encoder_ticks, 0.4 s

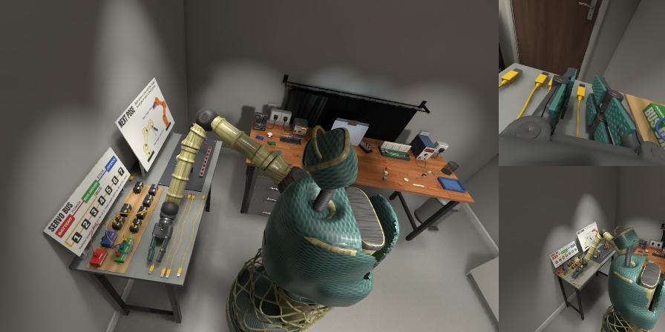R joints 109 31 34 111 66 -35 18, 668 40 35, 8 96 -26, 100 -8 -1, 27. Torso joints 662. Base. Camera 402 508 1140, -10 -71 -70, -99 -1 15
3288,2404,2436,3310,2798,1649,2248,27,662,0,0,2048

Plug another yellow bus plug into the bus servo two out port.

3287,2401,2439,3308,2801,1652,2248,27,662,0,0,2048
